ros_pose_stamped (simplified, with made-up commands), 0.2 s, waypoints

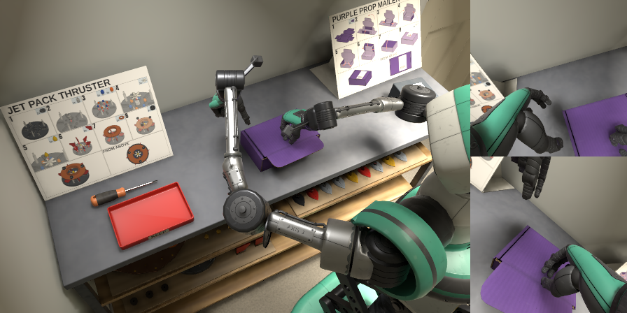R 508 32 88, 1 0 -100, 99 -15 1, 5, tips 15 37 124, 23 57 126, 6 56 125, -10 40 66, -22 39 60. L 617 154 173, -28 -27 -92, -95 -4 30, 69, tips 15 -5 124, 24 -89 126, 6 -89 125, -10 -41 66, -22 -39 60. Base. Camera -30 660 1035, 49 -37 -79, -60 -80 1
right_pose: {position: {x: 0.5081, y: 0.0320, z: 0.0881}, orientation: {x: 0.758, y: 0.653, z: 0.004, w: 0.003}}
right_gripper: {position: 0.0047}
right_thumb: {thumb_x: 0.0150, thumb_y: 0.0365, thumb_z: 0.1244}
right_index: {index_x: 0.0235, index_y: 0.0566, index_z: 0.1256}
right_middle: {middle_x: 0.0058, middle_y: 0.0558, middle_z: 0.1254}
right_ring: {ring_x: -0.0099, ring_y: 0.0404, ring_z: 0.0658}
right_little: {little_x: -0.0217, little_y: 0.0385, little_z: 0.0595}
left_pose: {position: {x: 0.6174, y: 0.1542, z: 0.1733}, orientation: {x: 0.720, y: -0.665, z: -0.009, w: 0.198}}
left_gripper: {position: 0.0692}
left_thumb: {thumb_x: 0.0152, thumb_y: -0.0046, thumb_z: 0.1244}
left_index: {index_x: 0.0237, index_y: -0.0887, index_z: 0.1258}
left_middle: {middle_x: 0.0060, middle_y: -0.0888, middle_z: 0.1253}
left_ring: {ring_x: -0.0099, ring_y: -0.0406, ring_z: 0.0656}
left_little: {little_x: -0.0215, little_y: -0.0387, little_z: 0.0598}
base: {forward: 0.0000, left: 0.0000, turn_left: 0.000}

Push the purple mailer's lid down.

right_pose: {position: {x: 0.5083, y: 0.0315, z: 0.0877}, orientation: {x: 0.758, y: 0.653, z: 0.005, w: 0.003}}
right_gripper: {position: 0.0059}
right_thumb: {thumb_x: 0.0150, thumb_y: 0.0350, thumb_z: 0.1241}
right_index: {index_x: 0.0235, index_y: 0.0564, index_z: 0.1256}
right_middle: {middle_x: 0.0059, middle_y: 0.0567, middle_z: 0.1255}
right_ring: {ring_x: -0.0100, ring_y: 0.0401, ring_z: 0.0663}
right_little: {little_x: -0.0214, little_y: 0.0386, little_z: 0.0596}
left_pose: {position: {x: 0.6184, y: 0.1108, z: 0.1586}, orientation: {x: 0.575, y: -0.791, z: -0.130, w: 0.162}}
left_gripper: {position: 0.0693}
left_thumb: {thumb_x: 0.0153, thumb_y: -0.0045, thumb_z: 0.1244}
left_index: {index_x: 0.0236, index_y: -0.0888, index_z: 0.1258}
left_middle: {middle_x: 0.0060, middle_y: -0.0890, middle_z: 0.1253}
left_ring: {ring_x: -0.0100, ring_y: -0.0404, ring_z: 0.0639}
left_little: {little_x: -0.0213, little_y: -0.0386, little_z: 0.0598}
base: {forward: 0.0000, left: -0.0002, turn_left: 0.000}
